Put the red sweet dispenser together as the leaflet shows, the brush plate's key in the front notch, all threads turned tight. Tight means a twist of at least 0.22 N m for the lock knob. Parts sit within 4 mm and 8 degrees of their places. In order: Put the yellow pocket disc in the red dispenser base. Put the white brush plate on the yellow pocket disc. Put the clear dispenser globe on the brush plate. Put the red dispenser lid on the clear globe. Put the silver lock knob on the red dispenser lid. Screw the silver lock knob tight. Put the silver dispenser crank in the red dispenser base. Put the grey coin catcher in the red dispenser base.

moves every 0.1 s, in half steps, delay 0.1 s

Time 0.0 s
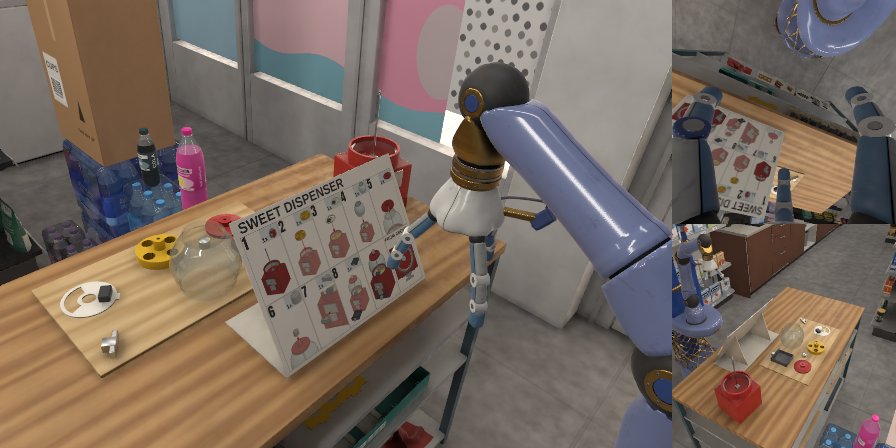C534 R548611386500600500425500434142t500418647i571541647m429541647e589590331

hold
R500496500
R500488500e500490500
R500478500e502476499
R500470500e501466498
R500460500e500462500
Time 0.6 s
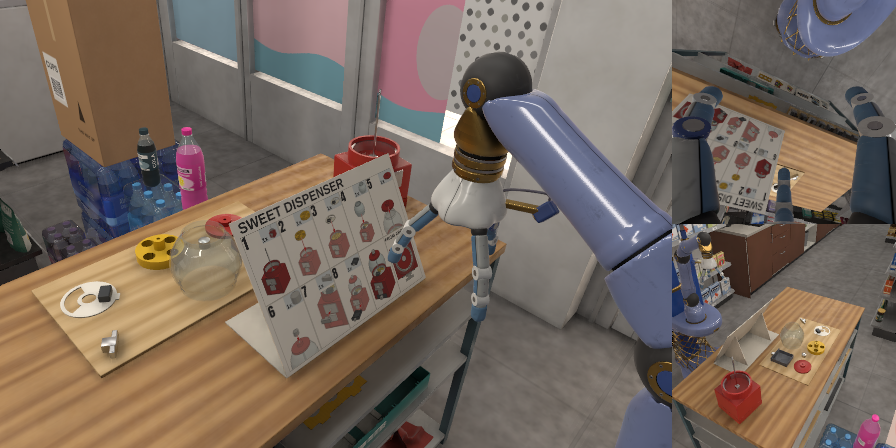C534 R548607386500600500425500434142t500418647i571541647m429541647e588588331

R500450500e497460505
R500450500e495460505
R500456500e499460502
R500460500e500460500
R500460500e500460500
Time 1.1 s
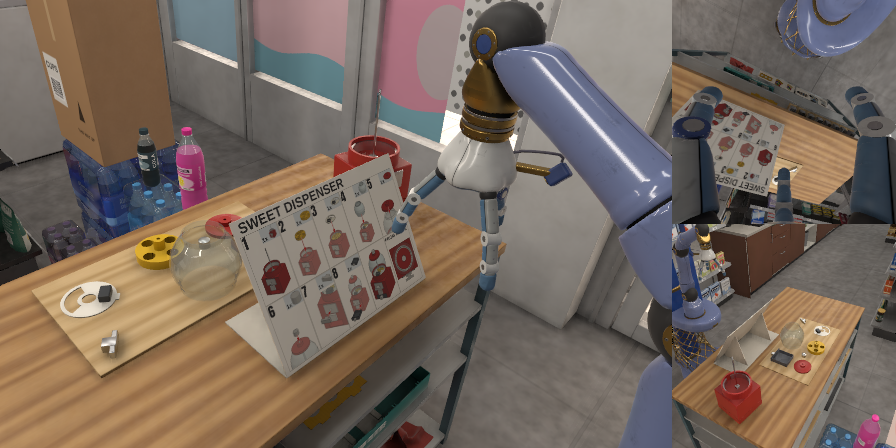C534 R548595386500600500425500434142t500418647i571541647m429541647e588577332

R500460500e500460500
R500462500e502460499
R500460500e500460500
R500460500e500460500
R500462500e500460500
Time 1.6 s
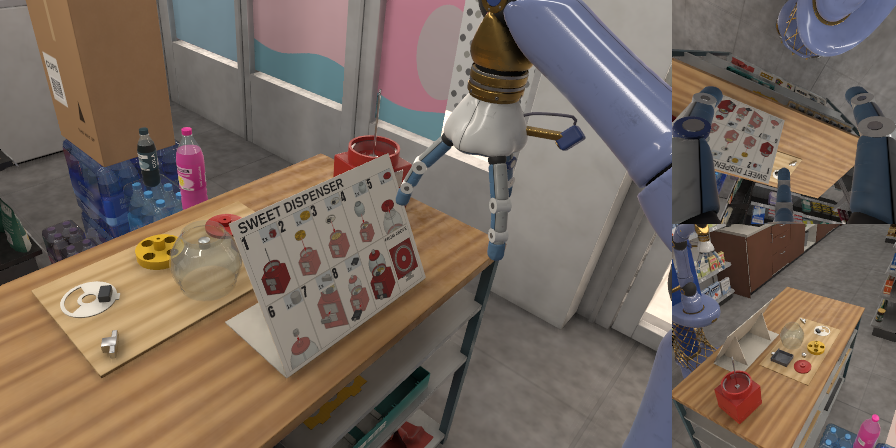C534 R548583386500600500425500434142t500418647i571541647m429541647e588566332

R500460500e500460500
R500458500e500460500
R500460500e500460500
R500462500e502460499
R500462500e502460499
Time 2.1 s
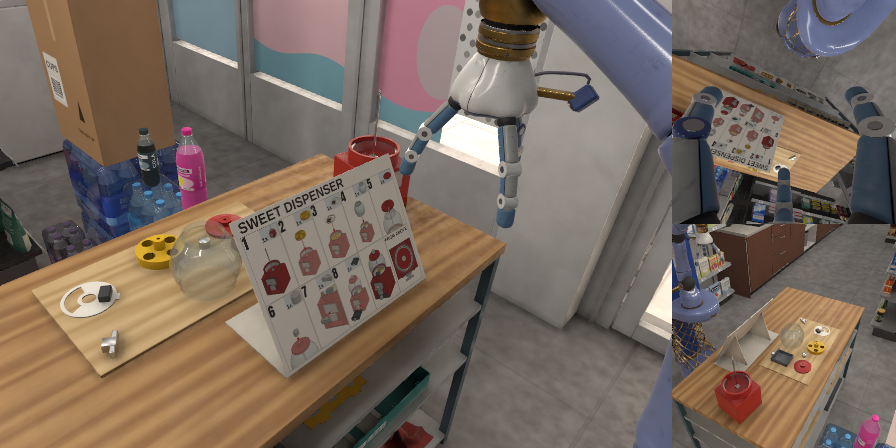C534 R548572386500600500425500434142t500418647i571541647m429541647e588555332

R500460500e500460500
R501460502e500460500
R500462500e501460498
R500468500e505460495
R500478500e505466495
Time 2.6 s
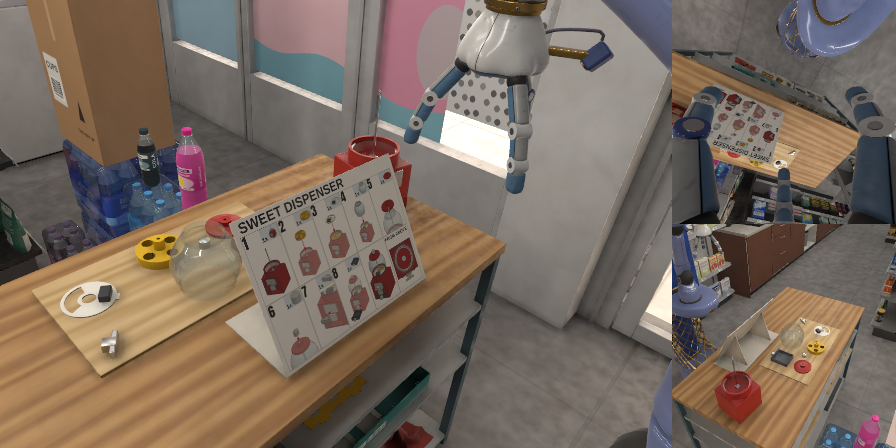C534 R548562386500600500425500434142t500418647i571541647m429541647e588544331

R502490499
hold
hold
hold
hold
B502500501
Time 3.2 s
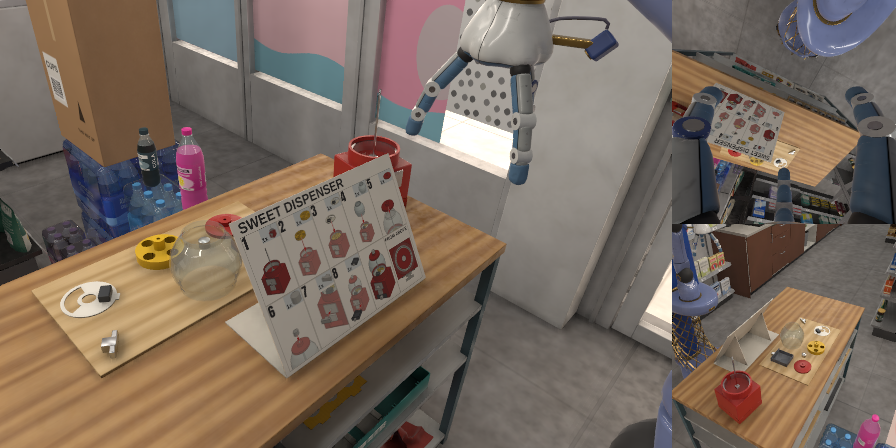C534 R548560386500600500425500434142t500418647i571541647m429541647e589539331

B508501502
B516501503
B523501505
B529502506
B534503507
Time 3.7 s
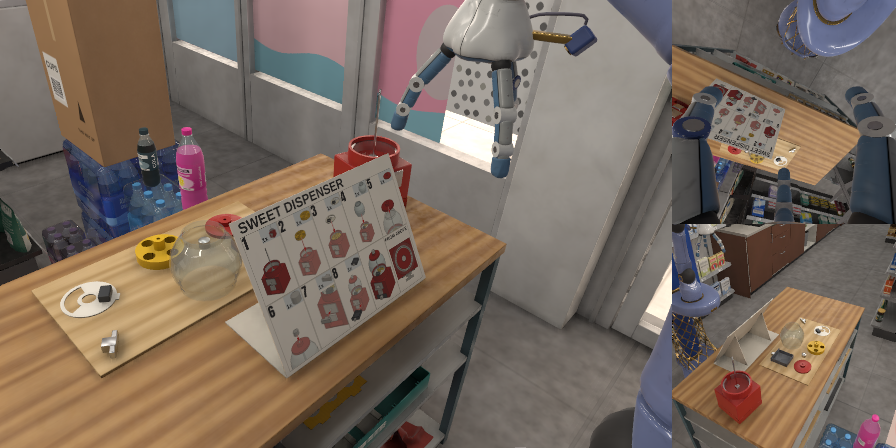C534 R543560390500600500426500433142t500418647i571541647m429541647e584539335

B538503508
B541503509
B543503509
B544503509
B543503509
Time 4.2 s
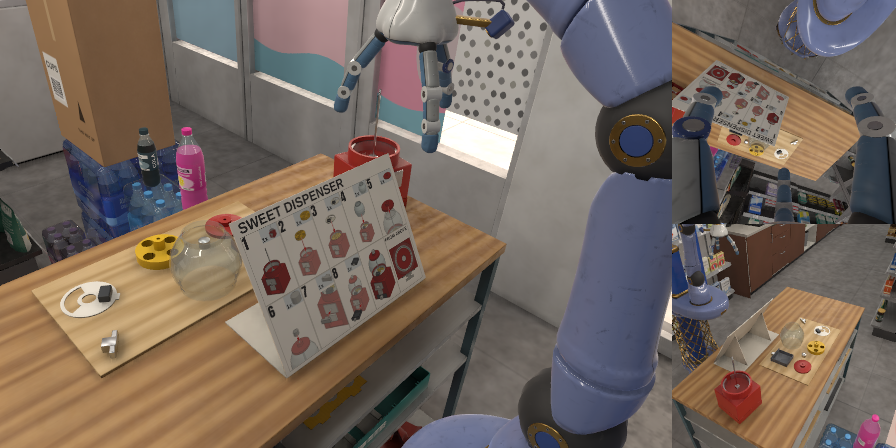C534 R525560403500600500428500431142t500418647i571541647m429541647e568539350

B540503509
B536503508
B531503507
B525502506
B519501504
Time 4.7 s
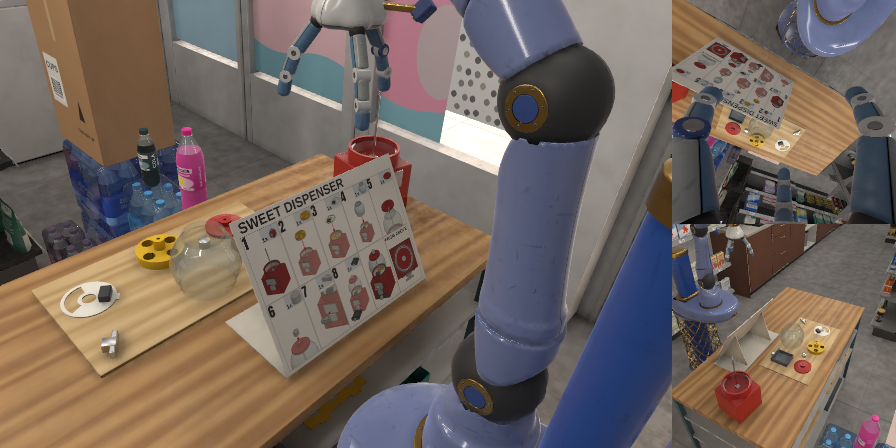C534 R507560416500600500430500429142t500418647i571541647m429541647e551539363

B512501502
hold
hold
hold
hold
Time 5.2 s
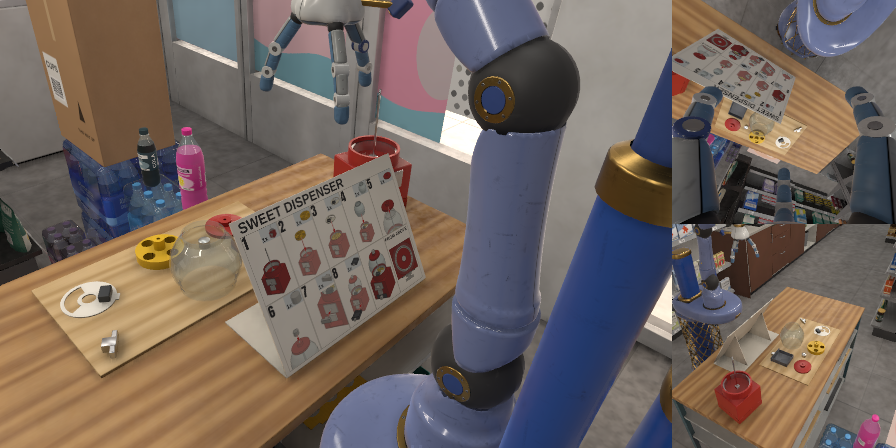C534 R502560418500600500431500428142t500418647i571541647m429541647e547539367

hold
hold
R485522523501518504500t500503500i497499500m503498500
R469548546504536505500t500509500i493496500m507496500
R457566564504548507500t500512500i490494500m510494500
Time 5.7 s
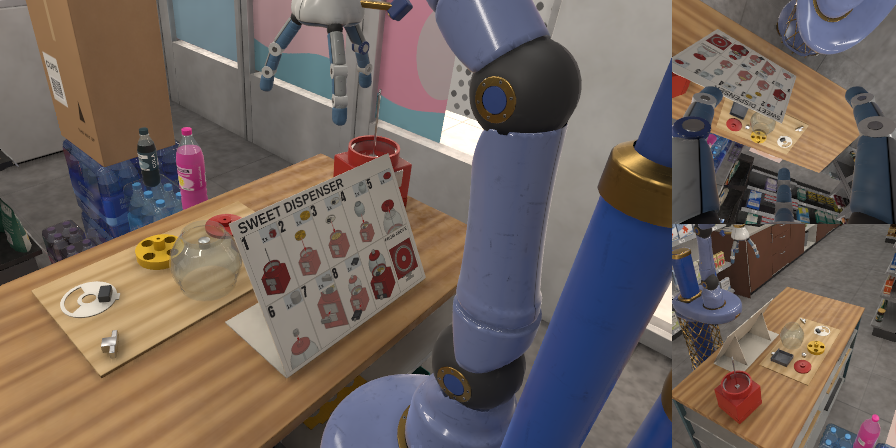C534 R501562420499600500427500432142t500419647i570541647m430540647e547539367

R452574573505556511500t500510500i491494500m509495500
R448578576508558512500t500508500i491495500m509495500
R448580576507560511500t500506500i491495500m509495500
R448580576507560511500t500505500i491495500m509495500
R448580576508560512500t500505500i491495500m509495500
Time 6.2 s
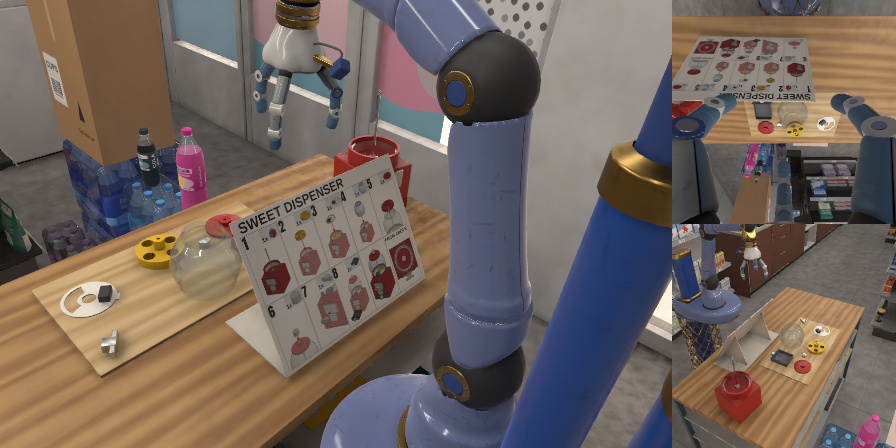C534 R487582440493600506403495477113t500434647i556532647m444532647e540541375

R448578576506560515500t500507500i491495500m509495500
R446580577505558517500t500508500i491494500m509494500
R446580577505558517500t500508500i490494500m510494500
R448580576503560518500t500508500i490494500m510494500
R448580576501558520500t500508500i490494500m510494500
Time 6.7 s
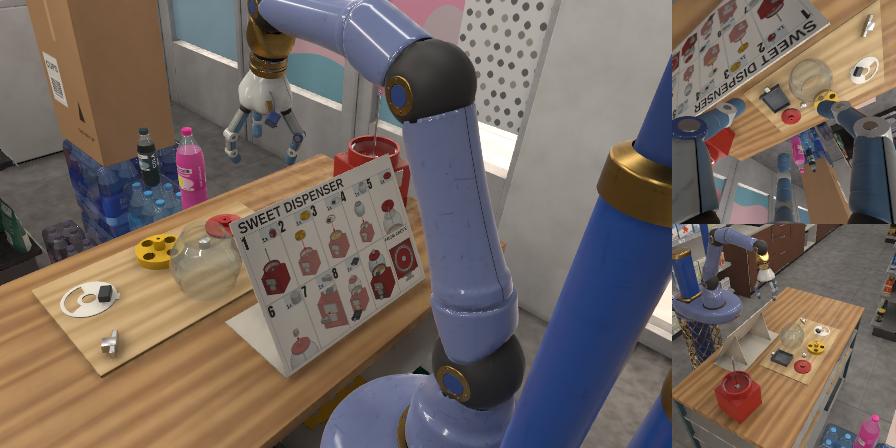C534 R472604462487598515407483532086t500445647i542524647m458524647e528547387

R448580574501558520500t500508500i489494500m511494500
R443578572501558520500t500509500i491495500m509495500
R439578564502556522500t500512500
R434578555502556522500t500512500
R427578545500558523500t500503499i496498499m504498499
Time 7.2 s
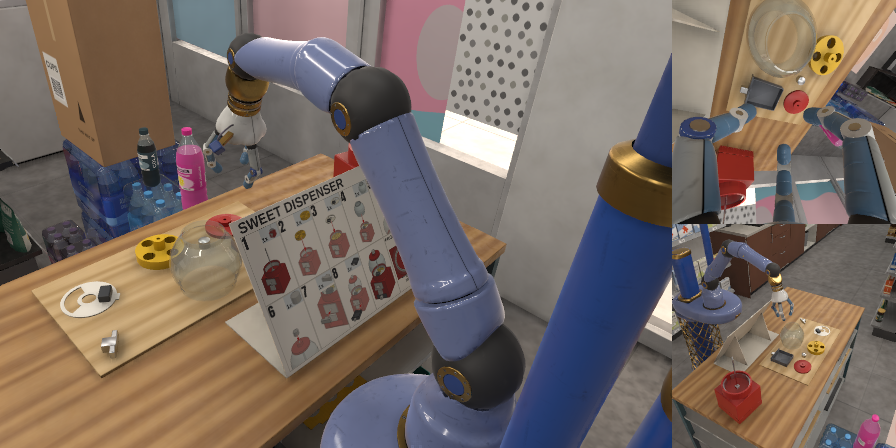C534 R457626482481595524442470576056t500458647i529516647m471516647e514560400

R418576533499556525500t500508498i488493496m512493496
R411574522497554528500t500504500i500500499m500500499
R406572513497554528500t500507499i496497498m504497498
R402572506497554528500t500501501i506503502m494503502
R399572503497554528500
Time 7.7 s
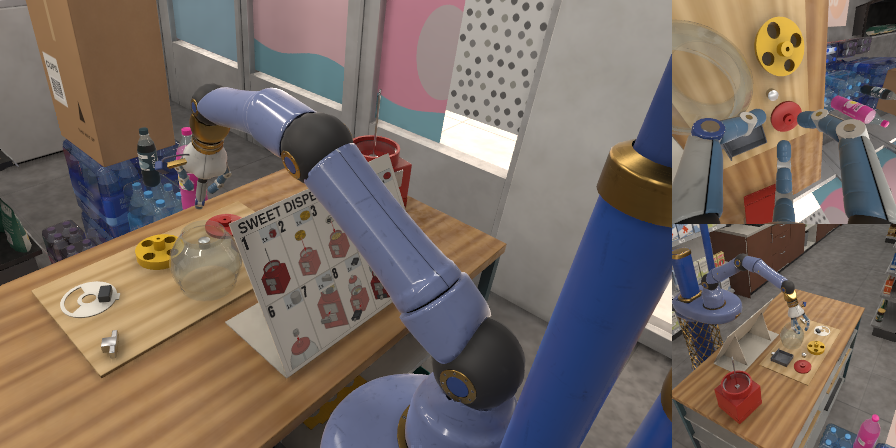C534 R434647491475591532497466594040t500469646i523513645m477513645e498578407

R404570504497552528500
R419558501498542523500
R440542500499530519500
R466522499499516513500
hold
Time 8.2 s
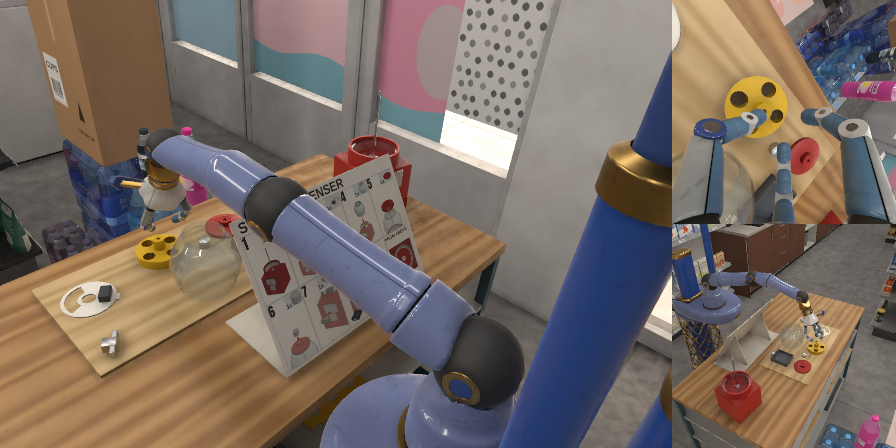C534 R411664492472587540543474586046t500469647i527515647m473515647e487604410

hold
hold
R498500501
hold
R496498501
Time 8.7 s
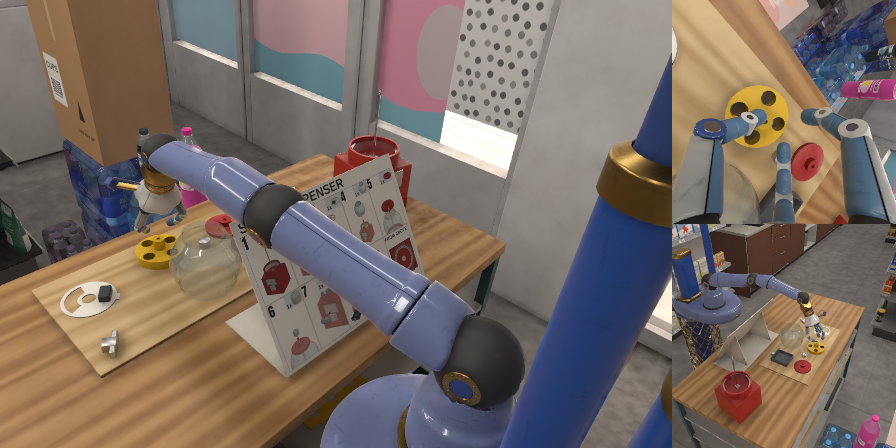C534 R410665492471587541546475585046t500469647i527515647m473515647e486606410

R491494498500498500500
R491496498500496500500
R496498499
hold
hold
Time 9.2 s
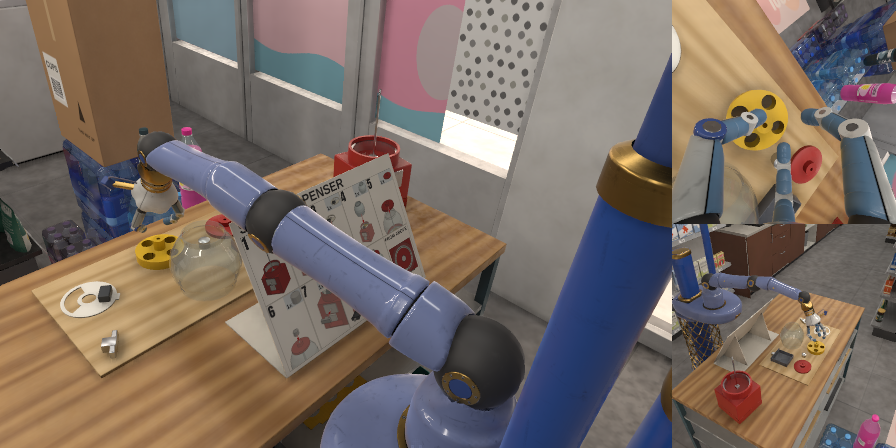C534 R408664492470587540544475586046t500469647i527515647m473515647e486609411

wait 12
R502524499505500503500
R502550499508500506500
R501554498507500504500
R502548499
R499528498
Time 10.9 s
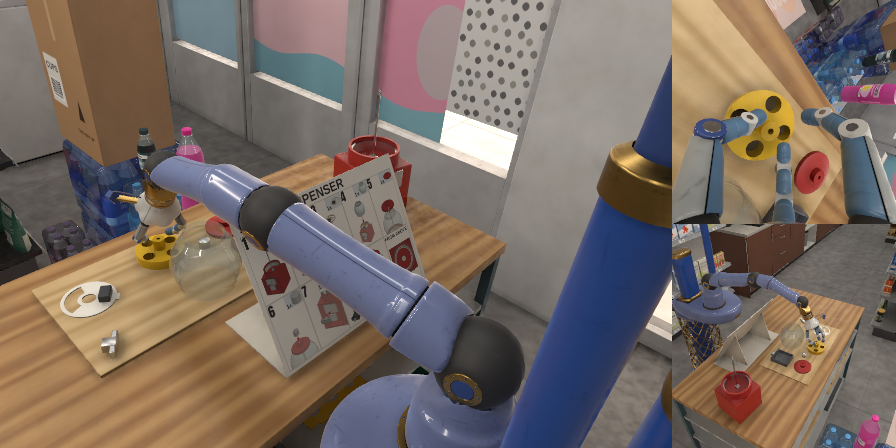C534 R408672492468584544545473585046t500469647i527515647m473515647e485605408

R499508498
hold
hold
R500500500t500503500i497499500m503499500
Rt500506500i495498500m505498500
hold
